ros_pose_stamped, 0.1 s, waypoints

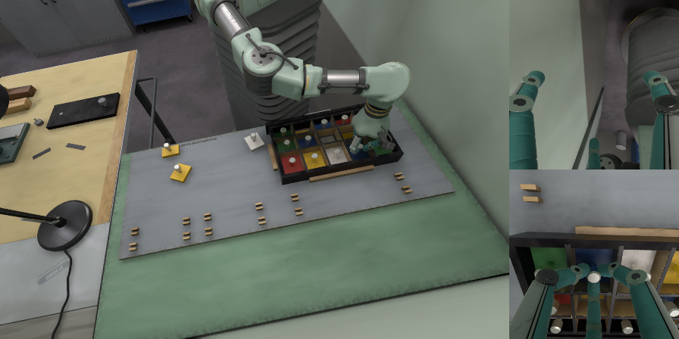R 601 -116 64, 0 -1 -100, -84 -54 0, 14, tips 0 -16 146, 13 7 146, -14 7 146. L 264 159 353, -12 39 -92, 4 -92 -39, 142, tips 0 82 147, 71 -41 147, -71 -41 147. Base. Camera 779 -590 679, -46 26 -85, 63 77 -11
right_pose: {position: {x: 0.6014, y: -0.1164, z: 0.0638}, orientation: {x: 0.877, y: -0.481, z: 0.003, w: 0.002}}
right_gripper: {position: 0.0143}
right_thumb: {thumb_x: 0.0000, thumb_y: -0.0155, thumb_z: 0.1457}
right_index: {index_x: 0.0127, index_y: 0.0073, index_z: 0.1461}
right_middle: {middle_x: -0.0135, middle_y: 0.0071, middle_z: 0.1460}
left_pose: {position: {x: 0.2636, y: 0.1589, z: 0.3531}, orientation: {x: -0.978, y: -0.033, z: 0.052, w: 0.199}}
left_gripper: {position: 0.1421}
left_thumb: {thumb_x: 0.0000, thumb_y: 0.0820, thumb_z: 0.1466}
left_index: {index_x: 0.0711, index_y: -0.0410, index_z: 0.1465}
left_middle: {middle_x: -0.0711, middle_y: -0.0410, middle_z: 0.1465}
base: {forward: 0.0000, left: 0.0000, turn_left: 0.000}

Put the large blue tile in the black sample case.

right_pose: {position: {x: 0.6010, y: -0.1168, z: 0.0631}, orientation: {x: 0.875, y: -0.484, z: 0.000, w: -0.001}}
right_gripper: {position: 0.0005}
right_thumb: {thumb_x: 0.0000, thumb_y: -0.0135, thumb_z: 0.1447}
right_index: {index_x: 0.0097, index_y: 0.0052, index_z: 0.1451}
right_middle: {middle_x: -0.0105, middle_y: 0.0051, middle_z: 0.1450}
left_pose: {position: {x: 0.2637, y: 0.1593, z: 0.3530}, orientation: {x: -0.978, y: -0.031, z: 0.053, w: 0.202}}
base: {forward: 0.0001, left: 0.0001, turn_left: 0.000}
